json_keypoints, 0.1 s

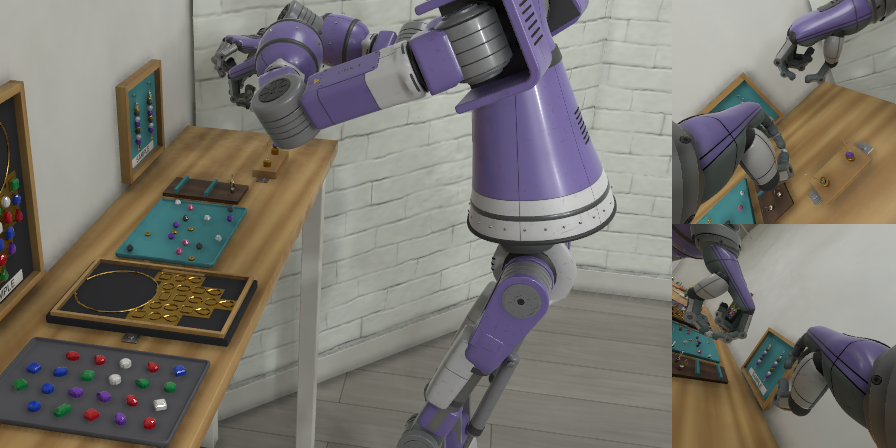R 614 -134 155, 26 62 -74, 30 68 67, 8, tips 17 31 106, 18 64 108, 6 43 74, -10 40 66. L 505 -46 135, 1 0 -100, -100 2 -1, 0, tips 17 -35 106, 18 -57 108, 7 -43 69, -10 -41 61. Base. Camera -265 1495 729, 32 -84 -44, -93 -37 4
{"right": {"points": [582.9, -208.0, 244.8, 610.0, -143.7, 146.2, 618.2, -124.7, 164.8], "thumb": [17.4, 30.8, 106.2], "index": [17.8, 63.9, 108.0], "middle": [6.2, 43.2, 74.3], "ring": [-10.0, 40.3, 66.0]}, "left": {"points": [503.9, -45.4, 254.6, 495.2, -45.5, 134.5, 515.6, -45.9, 134.7], "thumb": [17.5, -34.6, 106.4], "index": [18.5, -56.8, 107.7], "middle": [6.5, -43.3, 68.6], "ring": [-9.8, -41.2, 60.8]}, "base": [0.0, 0.0, 0.000]}

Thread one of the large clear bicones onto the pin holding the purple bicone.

{"right": {"points": [582.5, -208.0, 244.5, 609.5, -143.7, 145.9, 617.9, -124.6, 164.6], "thumb": [17.4, 30.0, 105.9], "index": [17.7, 63.8, 108.0], "middle": [6.1, 43.3, 74.5], "ring": [-9.9, 40.1, 66.6]}, "left": {"points": [496.4, -96.8, 254.4, 487.3, -97.0, 134.3, 507.3, -96.7, 134.4], "thumb": [17.5, -36.4, 105.7], "index": [18.3, -55.6, 107.1], "middle": [6.4, -43.3, 69.1], "ring": [-9.8, -40.7, 61.5]}}
